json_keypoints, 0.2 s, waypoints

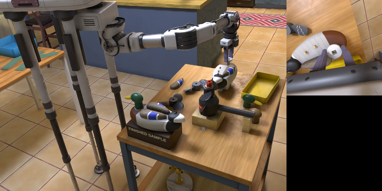R 768 279 956, 0 -1 -100, 44 90 0, 39. Base. Camera 804 -1153 1635, -31 79 -53, 95 30 -11
{"arm": {"points": [767.5, 280.1, 1076.2, 754.8, 252.6, 956.3, 781.2, 305.9, 956.1]}, "base": [0.0, 0.0, 0.000]}

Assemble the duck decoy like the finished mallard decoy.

{"arm": {"points": [767.7, 279.9, 1072.6, 757.1, 256.9, 952.7, 779.2, 301.5, 952.5]}, "base": [0.0, -0.1, 0.000]}
